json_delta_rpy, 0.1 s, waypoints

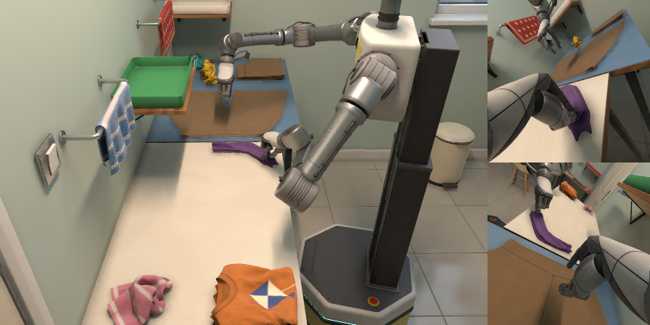R 658 -230 144, 0 1 -100, -8 100 1, 22, tips 14 24 134, 16 78 136, 7 47 80, -11 43 72. L 416 27 40, 22 -18 -96, -74 61 -28, 0, tips 17 -42 133, 18 -58 134, 7 -49 68, -11 -47 60. Base. Camera 167 1436 984, 20 -80 -57, -97 -24 -1

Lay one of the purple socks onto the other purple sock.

{"right": {"position": {"x": -0.3, "y": 0.5, "z": 1.1}, "thumb": {"thumb_x": 0.2, "thumb_y": -0.8, "thumb_z": 0.0}, "index": {"index_x": -0.2, "index_y": 0.2, "index_z": 0.0}, "middle": {"middle_x": -0.1, "middle_y": 0.0, "middle_z": -0.7}, "ring": {"ring_x": 0.0, "ring_y": 0.5, "ring_z": -0.7}}, "left": {"position": {"x": -3.6, "y": 3.3, "z": -3.0}, "rotation": {"roll": 0.3, "pitch": 0.4, "yaw": -0.1}, "thumb": {"thumb_x": 1.0, "thumb_y": -11.1, "thumb_z": -4.0}, "index": {"index_x": 1.7, "index_y": 10.2, "index_z": -4.0}, "middle": {"middle_x": -0.1, "middle_y": 0.7, "middle_z": 0.7}, "ring": {"ring_x": 0.0, "ring_y": -0.1, "ring_z": 0.0}}, "base": {"forward": -0.4, "left": 0.1, "turn_left": 0.0}}
